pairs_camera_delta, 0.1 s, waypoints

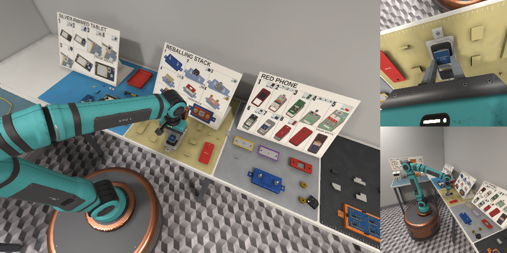R -78 42 859, -6 57 82, -91 -36 19, 33. Camera 780, 6 -57 -82

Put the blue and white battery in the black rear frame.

position x=+0 y=+4 z=+7 rotation rx=+0.0 ry=+0.0 rz=+0.1 grip=-5
